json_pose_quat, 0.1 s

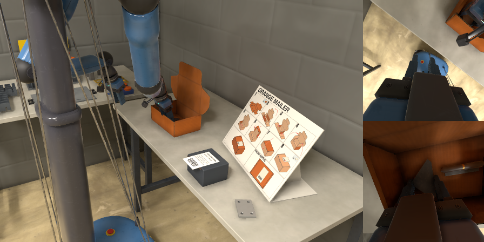R 455 153 19, 32 -3 -95, -9 -100 0, 52. L 236 248 136, 31 10 -95, 30 -95 0, 30. Base. Camera -408 -1016 725, 56 70 -44, 78 -62 3
{"right": {"position": [0.455, 0.153, 0.019], "rotation": [0.006, 0.985, -0.047, 0.164], "gripper": 0.052}, "left": {"position": [0.236, 0.248, 0.136], "rotation": [0.024, -0.975, -0.151, -0.163], "gripper": 0.030}, "base": [0.000, 0.000, 0.000]}

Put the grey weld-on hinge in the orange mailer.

{"right": {"rotation": [0.006, 0.985, -0.049, 0.163], "gripper": 0.042}, "left": {"rotation": [0.023, -0.975, -0.152, -0.163]}}
